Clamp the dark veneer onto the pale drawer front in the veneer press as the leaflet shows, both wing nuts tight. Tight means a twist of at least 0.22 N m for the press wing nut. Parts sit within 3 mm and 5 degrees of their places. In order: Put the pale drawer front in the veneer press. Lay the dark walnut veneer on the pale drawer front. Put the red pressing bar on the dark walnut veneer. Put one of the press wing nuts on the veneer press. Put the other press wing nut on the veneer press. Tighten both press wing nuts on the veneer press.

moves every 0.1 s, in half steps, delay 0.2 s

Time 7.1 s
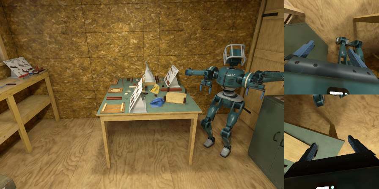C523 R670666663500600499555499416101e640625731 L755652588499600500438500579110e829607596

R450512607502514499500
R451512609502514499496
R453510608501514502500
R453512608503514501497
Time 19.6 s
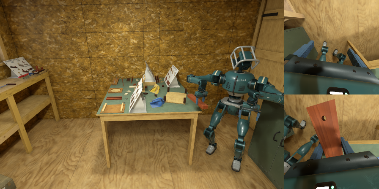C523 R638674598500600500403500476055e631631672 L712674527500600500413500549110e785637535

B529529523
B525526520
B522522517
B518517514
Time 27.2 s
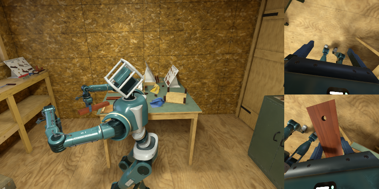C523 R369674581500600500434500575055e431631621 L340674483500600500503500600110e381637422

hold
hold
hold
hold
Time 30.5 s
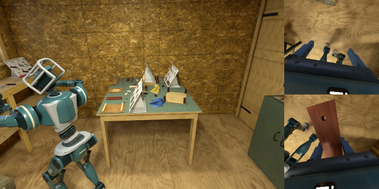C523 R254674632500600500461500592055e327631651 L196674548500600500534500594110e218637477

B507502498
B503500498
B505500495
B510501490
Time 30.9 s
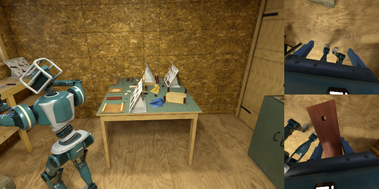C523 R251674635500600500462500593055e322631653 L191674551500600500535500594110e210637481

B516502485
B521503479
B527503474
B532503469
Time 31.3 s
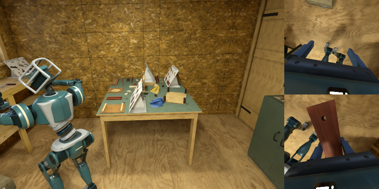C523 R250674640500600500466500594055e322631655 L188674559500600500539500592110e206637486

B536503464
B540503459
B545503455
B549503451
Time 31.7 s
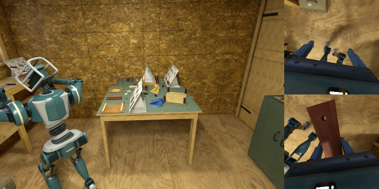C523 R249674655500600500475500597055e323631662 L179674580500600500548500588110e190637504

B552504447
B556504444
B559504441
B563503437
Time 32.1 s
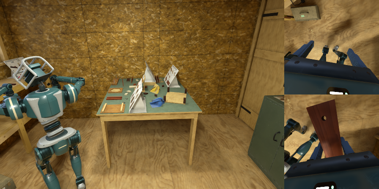C523 R251674677500600500491500600055e325631672 L170674614500600500561500579110e170637537

B565503435
B567504432
B568504431
B570504430
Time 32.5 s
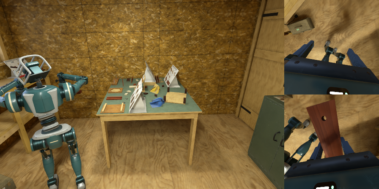C523 R258674705500600500511500599055e329631685 L166674659500600500576500566110e152637582

B572503428
B573503427
B572504427
B571504428
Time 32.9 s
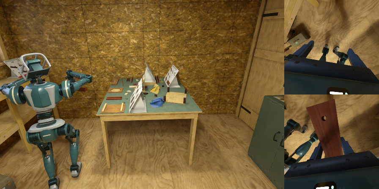C523 R273674733500600500532500595055e337631698 L173674709500600500588500547110e141637636

B571504429
B571503429
B569503430
B567504432
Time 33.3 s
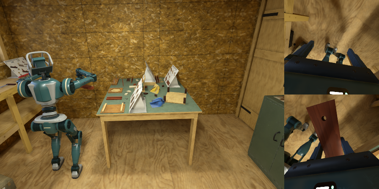C523 R293674757500600500553500585055e348631709 L191674756500600500596500526110e144637693

B565504435
B562504438
B560504439
B557504443
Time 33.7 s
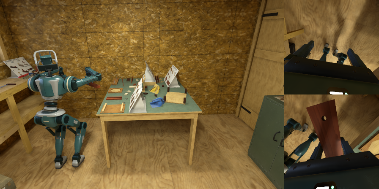C523 R317674775500600500569500572055e361631716 L216674796500600500600500506110e157637744

B554503446
B550503450
B545503454
B540504459
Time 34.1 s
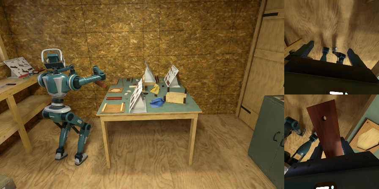C523 R339674787500600500581500559055e373631721 L244674824500600500599500488110e177637784

B536504464
B532503469
B526502474
B521502478
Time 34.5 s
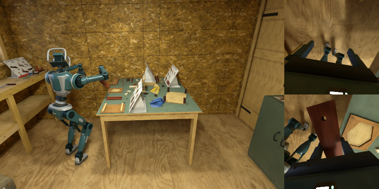C523 R356674792500600500587500549055e381631723 L266674841500600500597500476110e196637811

B516502483
B511501489
B506500494
hold
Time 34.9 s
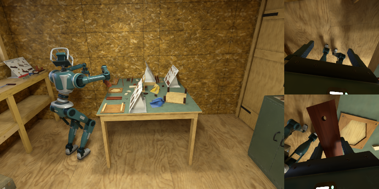C523 R364674794500600500590500543055e386631723 L278674848500600500595500470110e208637825

hold
hold
hold
hold
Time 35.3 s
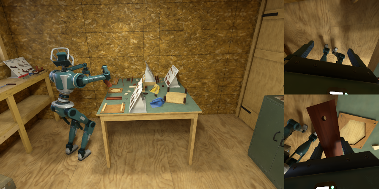C523 R365674794500600500591500543055e387631723 L279674849500600500595500470110e210637826

B501501498
B503502492
B507505484
B511507476
B515510468
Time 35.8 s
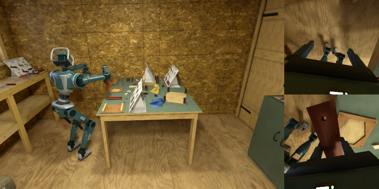C523 R367674793500600500591500541055e387631723 L281674850500600500595500468110e210637828

B518512460
B521514453
B524516447
B527517440
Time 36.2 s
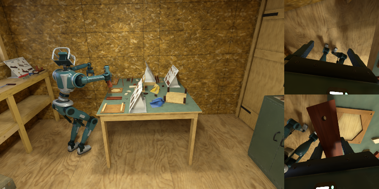C523 R375674790500600500595500531055e387631718 L296674855500600500591500458110e222637839

B529519435
B531520431
B533521427
B535521424
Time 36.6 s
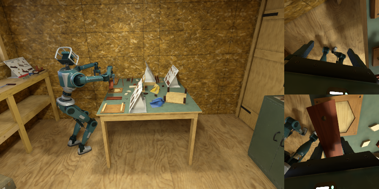C523 R387674781500600500599500512055e386631709 L322674860500600500581500441110e246637858

B536522421
B536522420
B537523419
B536522420
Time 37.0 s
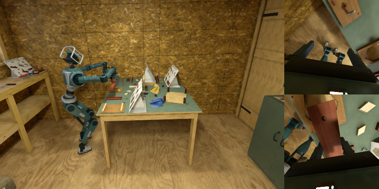C523 R401674767500600500599500488055e383631697 L357674860499600500565500424110e281637875

B536522422
B535522424
B533521427
B531519430
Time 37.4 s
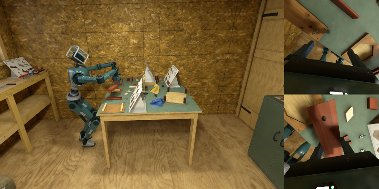C523 R411674750500600500593500464055e376631686 L391674850499600500544500410110e322637884

B529518434
B527517440
B525516446
B522515452
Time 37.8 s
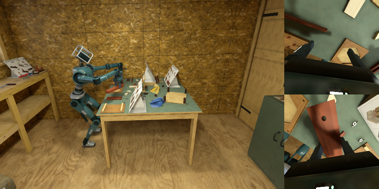C523 R416674733500600500584500445055e368631678 L418674835499600500524500403110e358637883

B518513459
B514510467
B511507475
B507505483
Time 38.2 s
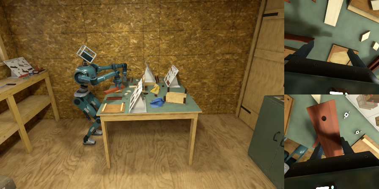C523 R417674722500600500575500434055e362631674 L434674823500600500510500400110e383637878

B504503491
hold
hold
hold
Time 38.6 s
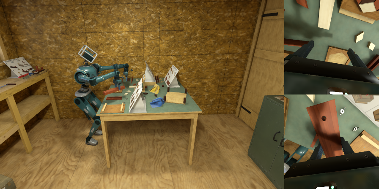C523 R418674718500600500572500431055e359631673 L438674819500600500506500400110e392637875

hold
hold
L506504503500516500500
L514508506500534500495
L522512507500552500500
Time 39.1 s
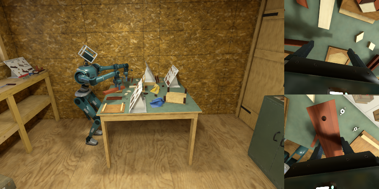C523 R418674718500600500572500431055e359631673 L438674819500600500506500400110e392637875

L525514509500564500494
L529516512500572500500
L532516513500576500496
L532516513500576500500
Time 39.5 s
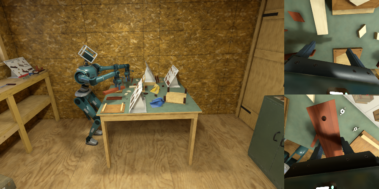C523 R418674718500600500572500431055e359631673 L442677820500600500469500405101e393638874

L531516511500576500496e503494492
L531516511500576500500
L532514513499576498497
L532518513497576499500
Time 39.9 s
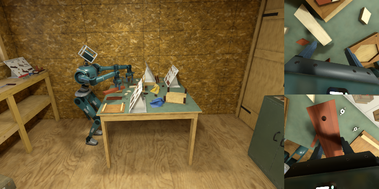C523 R418674718500600500572500431055e359631673 L449680823499600501421500438093e394638872

L531518511500576500496
L531516511500576500500
L532516513500576500496
L532516513499576498500
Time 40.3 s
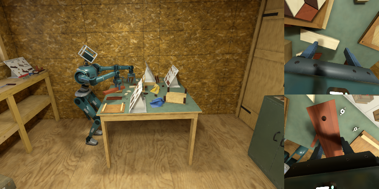C523 R418674718500600500572500431055e359631673 L456684826499600500400499492086e395638868

L531516511499576498496
L532516513500576500500
L531516511500576500496
L531516511499576498500
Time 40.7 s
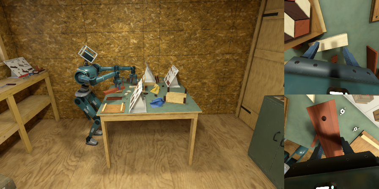C523 R418674718500600500572500431055e359631673 L462687828499600500409500542078e397639863

L532516513499576498497
L532516513499574498500
L528512510501568497500
L522508507502550499500
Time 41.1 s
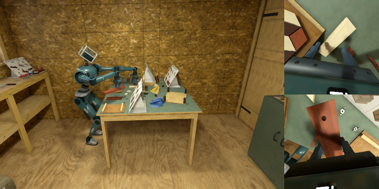C523 R418674718500600500572500431055e359631673 L469691831499600500447500585071e399639854

L516506505500532500500e503486415
L508504503499520498500e499488428
L502502504
L499500503502502499500
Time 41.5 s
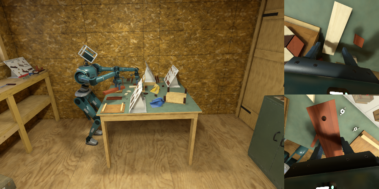C523 R418674718500600500572500431055e359631673 L475694833499600499491501600071e400638839

hold
hold
L501498502
hold
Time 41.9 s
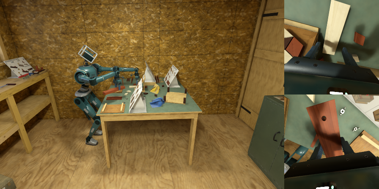C523 R418674718500600500572500431055e359631673 L475694833500600500495500600071e400636833

L500500500500492500500e502506526
L499500498500480500500e503512553
L494502501500466500500
L489500501500450500500e499506564
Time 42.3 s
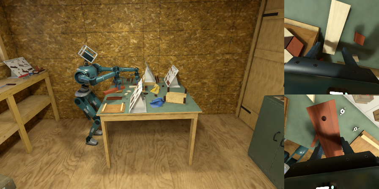C523 R418674718500600500572500431055e359631673 L475694833500600500493500600071e400637835

L488500499498442501500
L487498498498438501500
L488500499500436500500
L488500499500436500500
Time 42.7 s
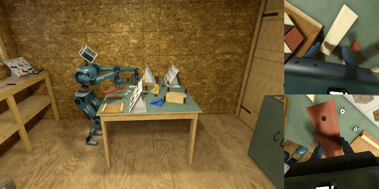C523 R417674718500600500572500431055e359631673 L473694833500600500459500591071e400639848

L488500499500436500500
L488498499500436500500
L488498499500436500500
L487500500500436500500
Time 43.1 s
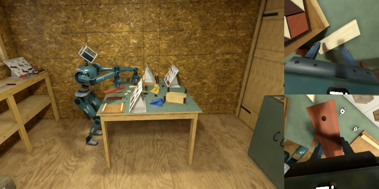C523 R418674718500600500572500431055e359631673 L471694833500600500421500561071e399640854

L488500499500436500500e498498517
L489500501500436500500e498498514
L488498499498436501500e497500515
L487500500498436501500
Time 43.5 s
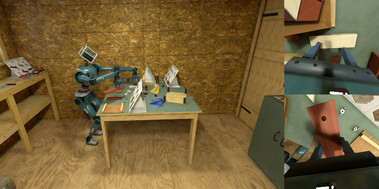C523 R418674718500600500572500431055e359631673 L469694833500600500402500522071e398641859

L488498499500436500500
L488498499500436500500
L488500499500436500500
L488500499500436500500
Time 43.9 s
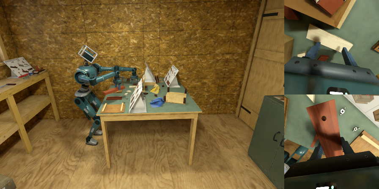C523 R418674718500600500572500431055e359631673 L466694833500600500406500467071e397641863

L488500499500436500500
L488500499500436500500e496498513
L488500499500438500500
L488498499500438500500
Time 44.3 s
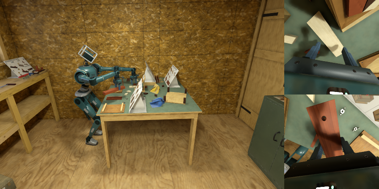C523 R418674718500600500572500431055e359631673 L463693833500600500433500426071e396642866

L488498499499438503500
L490498498500440500500
L491500500500450500500
L494500501500464500500
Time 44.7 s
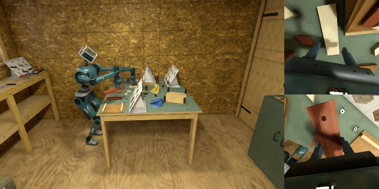C523 R418674718500600500572500431055e359631673 L461693832500600500475500403071e395643868

L496500500500478500500
L497500499
hold
hold
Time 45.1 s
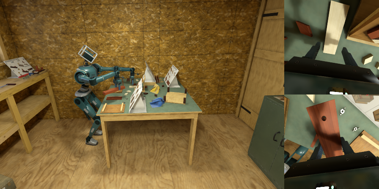C523 R418674718500600500572500431055e359631673 L459693832500600500504500400071e394644870

L503518501500500500496
L504538500500500500494
L504546500e503514492
L503542501e502512495
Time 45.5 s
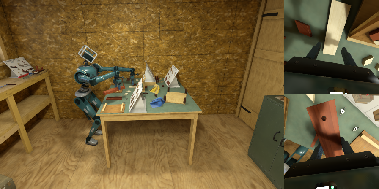C523 R417674718500600500572500431055e359631673 L460696832500600500505500400065e394644869

L500538500e499512498
L500532500
L500518500
hold
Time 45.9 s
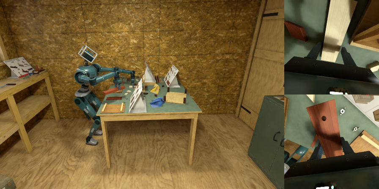C523 R418674718500600500572500431055e359631673 L460705832500600500505500400065e394647868

L500500500
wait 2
L500500500500498500460
L500500500500498500460
L500500500500500500460
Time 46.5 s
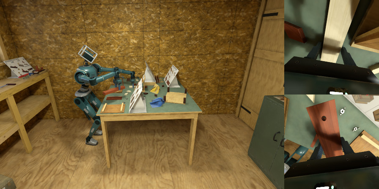C523 R418674718500600500572500431055e359631673 L460707832500600500505500400064e394648868

L500500500500500500490
L500488500500500500490
L500466500500500500490
L500438500
